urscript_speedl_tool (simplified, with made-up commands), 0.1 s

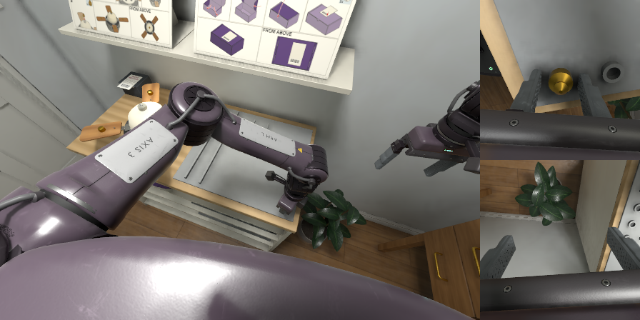R 417 406 238, 0 100 0, -98 0 18, 110. L 166 655 226, 0 100 0, 61 0 79, 43. Base. Head 10 57. Camera 1497, 0 84 54, 100 0 0

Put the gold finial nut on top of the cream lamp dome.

right: speedl(in_tool([0.000, 0.000, 0.000, 0.00, 0.00, 0.00]), a=5)
right: rq_move(0)
left: speedl(in_tool([0.000, 0.000, 0.000, 0.00, 0.00, 0.00]), a=5)
left: rq_move(236)
set_base([0.000, 0.000, 0.00])
set_head([0.00, 0.00])
